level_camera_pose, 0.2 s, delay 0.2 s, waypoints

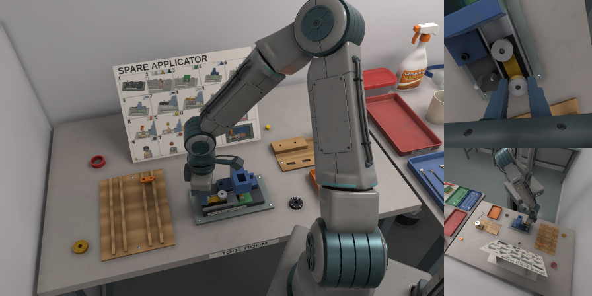R -64 804 599, -1 100 0, -5 0 -100, 23. Base. Camera 1677, -2 72 69, 100 2 0
R484701400499600500495500400023 B500500500

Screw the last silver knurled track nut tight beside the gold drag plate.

R484701399499600501419500441000
